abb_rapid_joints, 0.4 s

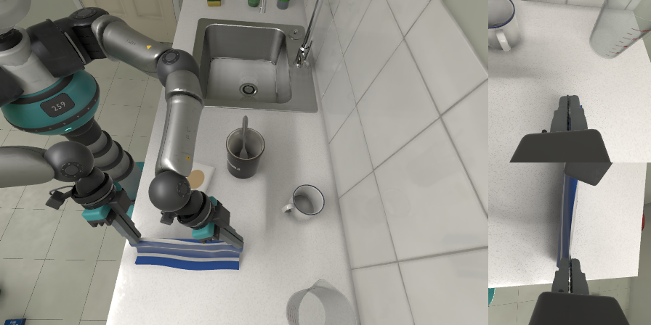R joints 125 20 -124 108 -91 63 -142, 463 -51 118, 44 -8 -90, 64 -67 37, 2. L joints 99 16 -102 64 67 -74 100, 633 114 118, 54 24 -81, 67 -71 24, 2. Torso joints 249. Camera 687 26 698, -29 37 -88, 69 72 7
T_ROB_R: MoveAbsJ [125.0,20.4,-123.9,108.1,-91.5,62.6,-141.8], vmax, fine, tool0;
T_ROB_R: g_MoveTo 2.0;
T_ROB_L: MoveAbsJ [98.9,16.3,-102.3,64.2,66.7,-74.5,100.5], vmax, fine, tool0;
T_ROB_L: g_MoveTo 1.9;
Set_torso [249.1];

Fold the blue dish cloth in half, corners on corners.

T_ROB_R: MoveAbsJ [119.6,18.7,-120.9,110.5,-89.5,58.7,-135.9], vmax, fine, tool0;
T_ROB_R: g_MoveTo 1.9;
T_ROB_L: MoveAbsJ [98.1,24.5,-105.6,77.4,65.1,-78.4,103.6], vmax, fine, tool0;
T_ROB_L: g_MoveTo 0.0;
